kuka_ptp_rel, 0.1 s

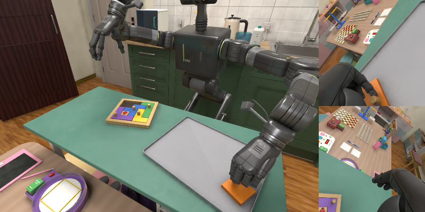R joints 115 24 -66 81 -113 99 -130, 604 -104 283, 0 0 -100, 100 0 0, 96, tips 15 -12 123, 21 106 124, 4 106 125, -13 107 122, -28 104 102. L joints 101 62 -93 66 104 -52 -21, 631 455 32, 0 0 -100, -94 34 0, 5, tips 15 -31 124, 16 -59 126, 7 -43 74, -10 -40 66, -21 -39 59. Torso joints 170. Camera 1000 467 460, -65 -54 -53, -63 77 0

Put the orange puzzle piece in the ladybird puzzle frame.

L: PTP_REL {A1 -0.01, A2 -0.03, A3 -0.01, A4 -0.06, A5 0.03, A6 0.00, A7 -0.04}
L: GRIP(0.2)
L: SET_thumb({thumb_x 0.0, thumb_y 1.0, thumb_z -0.1})
